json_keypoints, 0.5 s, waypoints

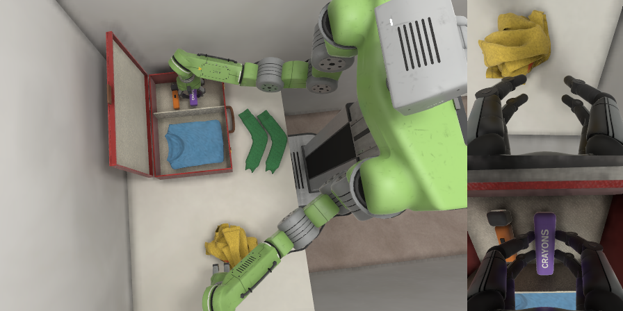R 520 -310 56, 0 0 -100, -100 0 0, 27, tips 18 -21 146, 18 22 146, -18 21 146, -18 -22 146. L 469 437 160, 0 0 -100, 1 100 0, 59, tips 18 37 146, 18 -38 146, -18 -38 146, -18 38 146. Base. Camera 401 219 1257, -2 -19 -98, -99 12 -1
{"right": {"points": [520.9, -310.3, 176.2, 543.7, -310.2, 56.1, 497.1, -310.2, 56.3], "thumb": [18.4, -21.1, 146.4], "index": [18.4, 21.6, 146.5], "middle": [-18.4, 20.8, 146.0], "ring": [-18.4, -22.0, 146.0]}, "left": {"points": [468.9, 437.6, 279.7, 469.1, 476.9, 159.6, 468.5, 398.0, 159.7], "thumb": [18.4, 37.3, 146.2], "index": [18.4, -37.6, 146.3], "middle": [-18.4, -37.6, 146.3], "ring": [-18.4, 37.7, 146.4]}, "base": [0.0, 0.0, 0.000]}

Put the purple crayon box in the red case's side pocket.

{"right": {"points": [520.4, -309.1, 146.8, 536.6, -309.2, 26.9, 504.4, -309.2, 26.8], "thumb": [18.4, -8.3, 142.0], "index": [18.4, 3.9, 140.0], "middle": [-18.4, 4.3, 140.1], "ring": [-18.4, -6.5, 140.4]}, "left": {"points": [468.7, 437.9, 279.7, 468.9, 477.0, 159.6, 468.3, 398.2, 159.8], "thumb": [18.4, 37.6, 146.2], "index": [18.4, -37.2, 147.1], "middle": [-18.4, -37.2, 147.1], "ring": [-18.4, 37.3, 147.1]}, "base": [-0.1, 0.1, 0.000]}
